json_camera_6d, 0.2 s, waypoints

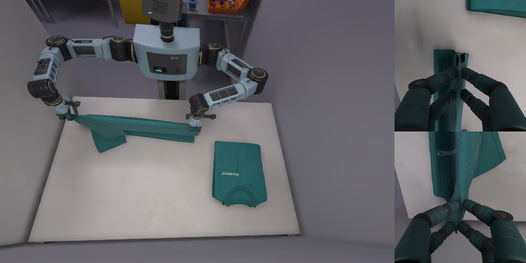R -615 -82 937, -9 38 92, 1 93 -38, 1, tips 19 -6 130, 19 11 131, -19 2 130, -19 -14 130. L -14 -27 984, -9 38 92, 1 92 -38, 1, tips 19 7 131, 19 -10 131, -19 -11 132, -19 6 132. Base. Camera 1056, 9 -43 -90
{"right": {"position": [-0.615, -0.082, 0.937], "rotation": [0.996, 0.024, 0.090, 0.011, 0.926, -0.376], "gripper": 0.001, "thumb": [0.019, -0.006, 0.130], "index": [0.019, 0.011, 0.131], "middle": [-0.019, 0.002, 0.130], "ring": [-0.019, -0.014, 0.130]}, "left": {"position": [-0.014, -0.027, 0.984], "rotation": [0.995, 0.023, 0.092, 0.014, 0.924, -0.382], "gripper": 0.001, "thumb": [0.019, 0.007, 0.131], "index": [0.019, -0.010, 0.131], "middle": [-0.019, -0.011, 0.132], "ring": [-0.019, 0.006, 0.132]}, "base": [0.000, 0.000, 0.000]}

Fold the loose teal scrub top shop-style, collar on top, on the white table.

{"right": {"position": [-0.613, -0.120, 0.927], "rotation": [0.996, 0.025, 0.088, 0.009, 0.930, -0.368], "gripper": 0.000, "thumb": [0.018, 0.021, 0.112], "index": [0.019, -0.029, 0.101], "middle": [-0.019, -0.033, 0.099], "ring": [-0.019, 0.021, 0.105]}, "left": {"position": [-0.011, -0.069, 0.973], "rotation": [0.996, 0.023, 0.090, 0.012, 0.928, -0.373], "gripper": 0.000, "thumb": [0.019, -0.022, 0.112], "index": [0.019, 0.031, 0.099], "middle": [-0.019, 0.033, 0.098], "ring": [-0.019, -0.035, 0.098]}, "base": [0.000, 0.000, 0.000]}
